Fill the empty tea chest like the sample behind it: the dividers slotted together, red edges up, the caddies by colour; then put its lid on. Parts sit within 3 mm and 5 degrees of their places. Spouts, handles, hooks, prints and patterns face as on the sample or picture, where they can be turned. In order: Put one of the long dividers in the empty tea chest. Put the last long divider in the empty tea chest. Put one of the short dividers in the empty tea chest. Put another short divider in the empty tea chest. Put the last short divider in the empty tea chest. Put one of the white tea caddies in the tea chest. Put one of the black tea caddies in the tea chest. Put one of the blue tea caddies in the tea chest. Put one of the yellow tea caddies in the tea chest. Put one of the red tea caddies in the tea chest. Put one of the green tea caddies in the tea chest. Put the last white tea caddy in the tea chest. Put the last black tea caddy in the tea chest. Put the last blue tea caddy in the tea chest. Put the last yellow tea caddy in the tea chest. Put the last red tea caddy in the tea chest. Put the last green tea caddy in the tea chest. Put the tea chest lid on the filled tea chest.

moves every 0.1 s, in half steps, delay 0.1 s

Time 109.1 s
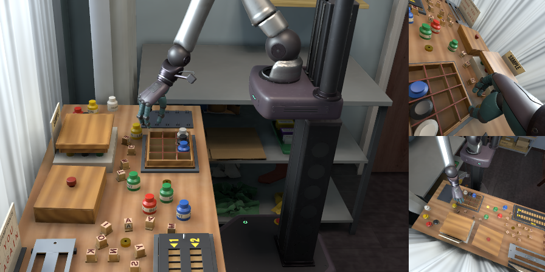C530 R463700622499600500421499438032t515523624i524570625m506571625r490540566l479539559e518571665

R418512560499530498500
R448520540500520500500
R473522521
R490516509
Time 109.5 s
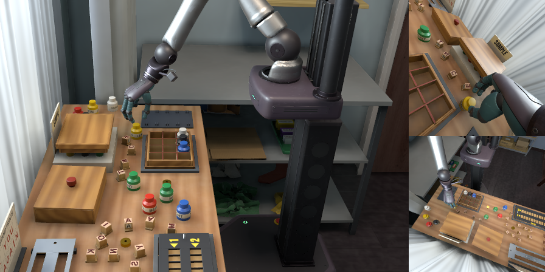C530 R452703630500600500414500450032t515523624i524570625m506571625r490540566l479539559e515576668

hold
hold
hold
hold
hold
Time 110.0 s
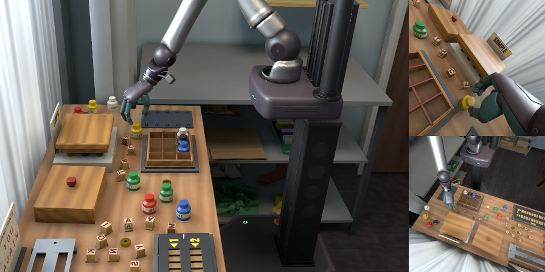C530 R452704630500600500413500450032t515523624i524570625m506571625r490540566l479539559e514576666

hold
R501498497
R501500497
hold
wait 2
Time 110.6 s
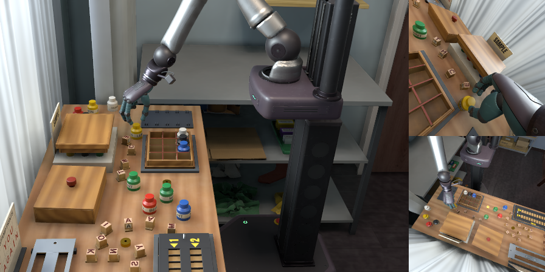C530 R452704630500600500413500450032t515523624i524570625m506571625r490540566l479539559e513576666

R503504501499500498500
R503512501499502498500
R501520502
R501526502
R501526502
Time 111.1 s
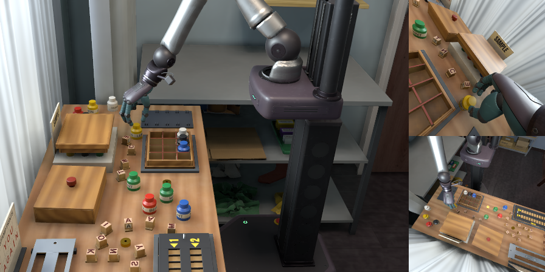C530 R452706630500600500413500451032t515523624i524570625m506571625r490540566l479539559e512577665

R503524501
hold
R502508499
hold
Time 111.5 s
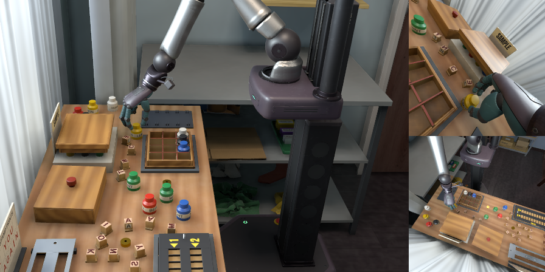C530 R452710630500600500413500451032t515523624i524570625m506571625r490540566l479539559e509579663

hold
hold
Rt500504500i500494500m500495500
hold
Rt500504500i500494500m500495500
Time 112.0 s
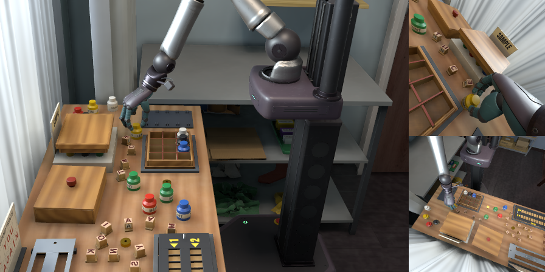C530 R452710630500600500413500451025t515526624i524566626m506567625r490540566l479539559e509579663

Rt500503500i500494500m500495500
Rt500503500i500494500m500495500
Rt500499501i499494500m500499500
Rt500504499i499498499m500498499
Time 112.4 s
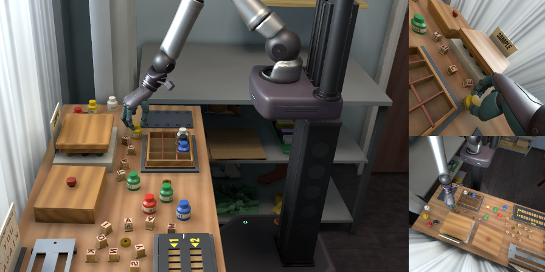C530 R452710630500600500413500451020t515527625i524560626m506563626r490540566l479539559e509579663

Rt501511497i499496498m500496498r500500497l500500498
Rt501514496i499496498m500495498
Rt501512497i499495498r500500497l501500497
Rt501512497i499493498m500493498r500500497
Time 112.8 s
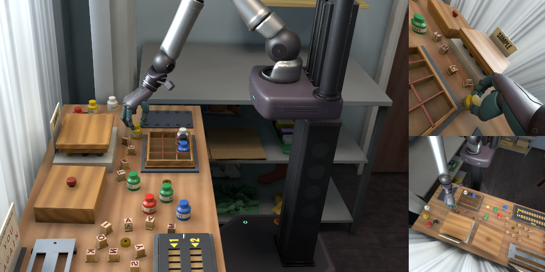C530 R452710630500600500413500451018t515529624i524561625m506563625r490540564l479539557e509579663

Rr500500497l501501498
R502488499r500500497l500500498
R503470501
R510442493500496500500r500500497l500500498
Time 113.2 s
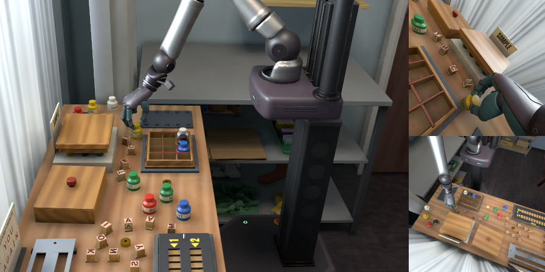C530 R452709630500600500413500451018t515528624i524560625m507563626r490540560l479539554e510578664

R524412482500492500500
R545400458500488500500
R570408436500484500500r500501498l500501498
R592432414500482500500
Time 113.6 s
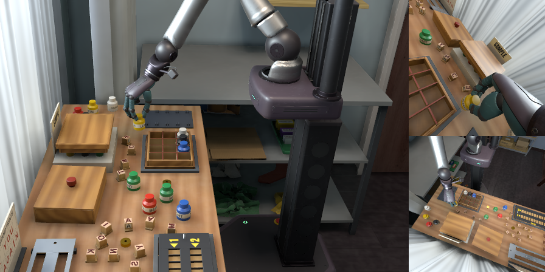C530 R457695625500600500415500447018t515528624i524560625m507563626r490540558l479540552e521571668

R607458401500480500500
R613478392500480500500t501513497r499501499l500501499
R616490391500480500500m499493497
R616496391500480500500t501514496r500502499
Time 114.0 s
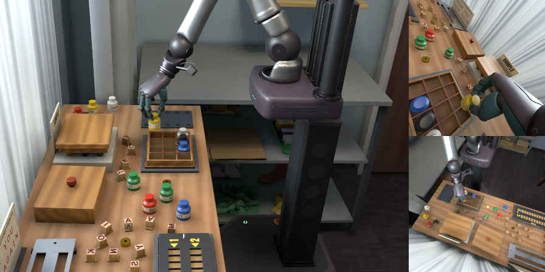C530 R473690609500600500422500438018t515529624i524560625m507563626r490541556l478541551e527561653

R617498393500480500500
R609508400500480500500
R594528413500482500500
R570544438500486500500
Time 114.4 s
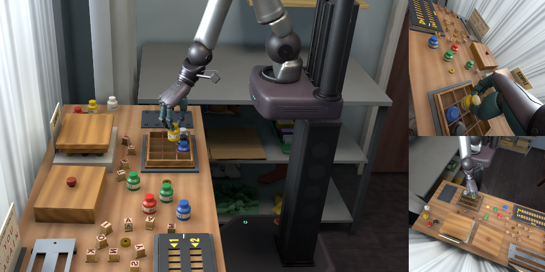C530 R490691593500600500429500430017t515529624i524560625m506563625r490543556l478542551e532558636

R545552463
R522542484
R511526496500498500500
hold
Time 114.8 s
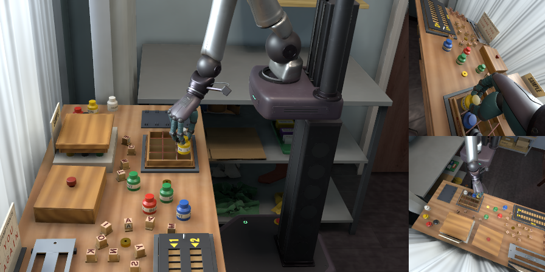C530 R495698589500600501431501428017t515529624i524560625m506563625r490543556l478542551e527561627

hold
R503500501
hold
hold
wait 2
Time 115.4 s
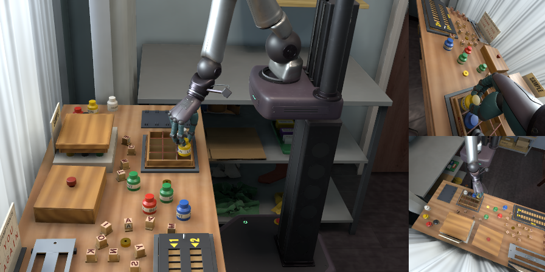C530 R495699589500600500431501427017t515529624i524560625m506563625r490543556l478542551e526562626

hold
R501498504
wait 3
R503502501499504503500
R504506499499506504500
R504512499
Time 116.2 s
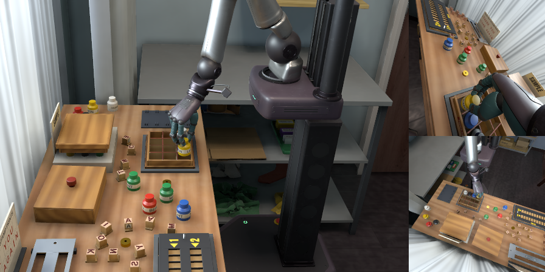C530 R495699589500600500430500428017t515529624i524560625m506563625r490543556l478542551e526562625

R503516501
R501524502
R501530504
R501534504500502500500
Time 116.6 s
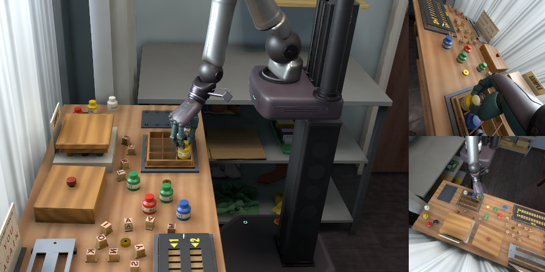C530 R495703588499600500429499429017t515529624i524560625m506563626r490543556l478542551e523565622

R503534501
R503530501
R503522501
hold
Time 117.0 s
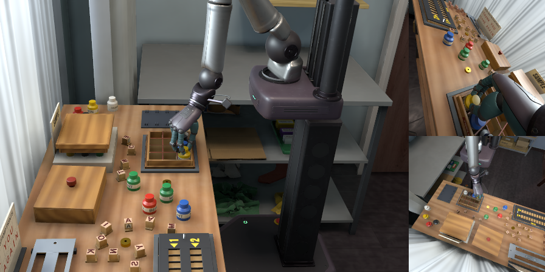C530 R495708588499600500429499430017t515529624i524560625m506563626r490543556l478542551e518569619

R501506502
hold
hold
hold
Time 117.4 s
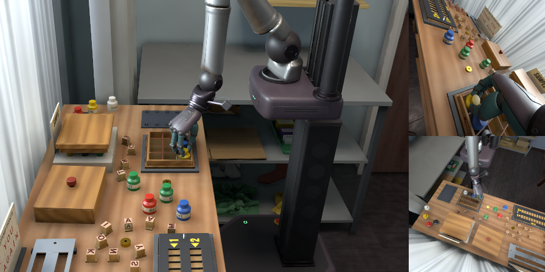C530 R495709588499600500429499430018t515529624i524560626m506563626r490543556l478542551e518570619

Rt500510498i499495499m500495498
Rt500503499i500498499m500498499
Rt500499500i500501500m500501500
Rt500497500i500503500m500503500
Rt500496500i500505500m500505500
Rt500494500i500509500m500507500r500500503l500499503
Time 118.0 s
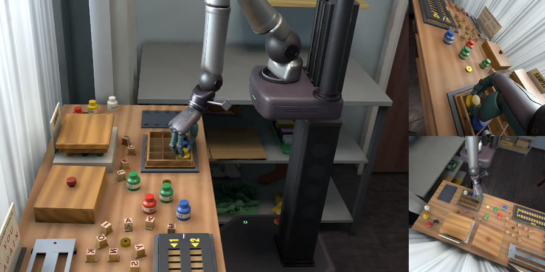C530 R495709588499600500429499430024t515525624i524563626m506566626r490543556l478542551e518570619

Rt500497500m500505500r500499504
Rt500499500i499504500m500502500r500498507l501498506
R503494501t500501500r499499504l500499503
R501480502r499500503
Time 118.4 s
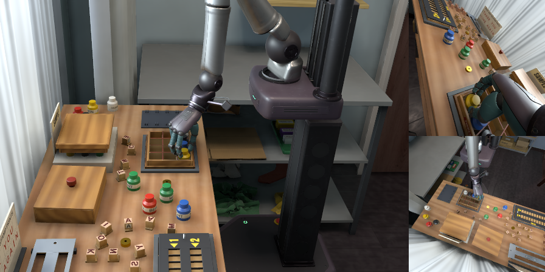C530 R495708588499600500429499430033t515522624i524570626m506570626r490541562l478539556e518570619

R497458505r500500502l500500502
R481432521r500500502
R461414542r500500502
R433420568l501500502
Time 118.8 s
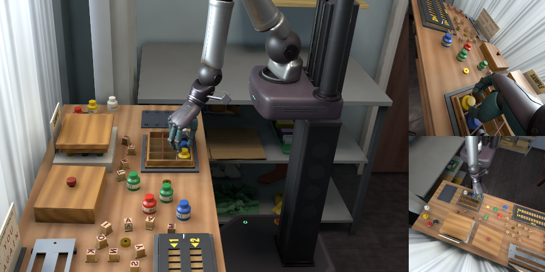C530 R493701590499600500429499430032t515523624i524570626m506570626r490541564l478539558e524563625

R411438589r500499501
R396464603500500500500r500499501e497506654
R392480608e483528663
R400492601500500500500e480542660
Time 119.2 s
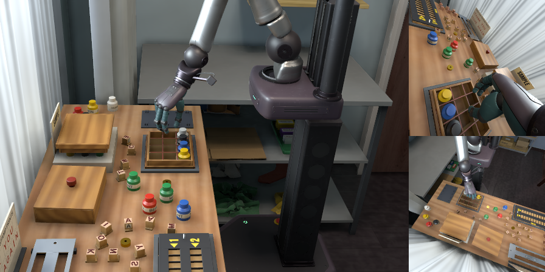C530 R479693603499600500429499429032t515523624i524570626m506570626r490540566l479539559e526562647

R409494590e484542633
R420496578e486526568
R416496577e483512506
R403498584
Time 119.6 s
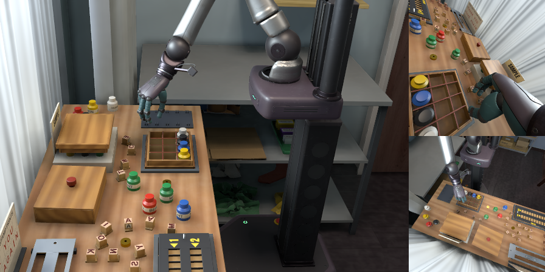C530 R465692616499600500429499430032t515523624i524570626m506570626r490540566l479539559e523566662

R390498590
R381500593
R376498590
R371498588e438552484
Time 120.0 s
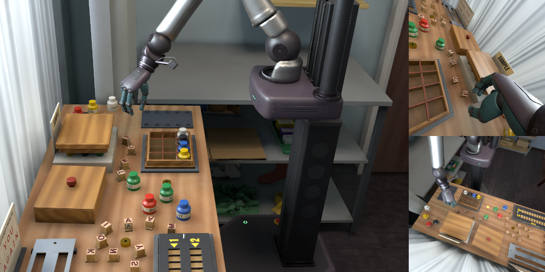C530 R447693629499600500429499430032t515523624i524570626m506570626r490540566l479539559e516570656

R367498583e434562492
R364498579e432572497
R362500574500500500500e430582497
R361498570e429592500
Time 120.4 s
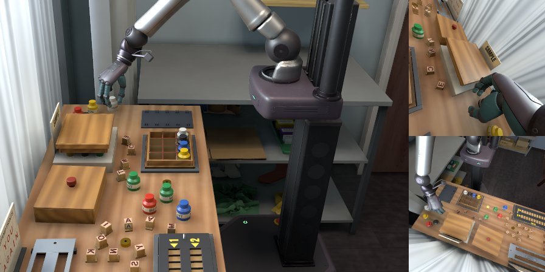C530 R426693642499600500429499429032t515523624i524570626m506570626r490540566l479539559e506580655

R359500566e427606502
R358502567e425624507
R372522560e430636512
R398548548500500500500e442642515
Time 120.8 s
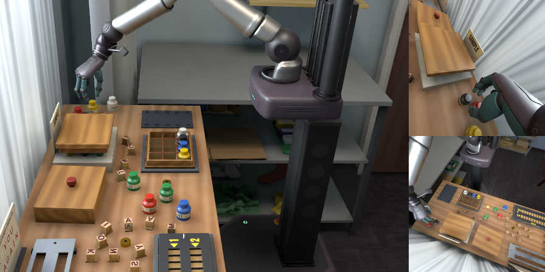C530 R404693652500600499429500429032t515523624i524570626m506570626r490540566l479539559e495597655

R431562533e456626514
R462560519e472594511
R482544510e486558509
hold
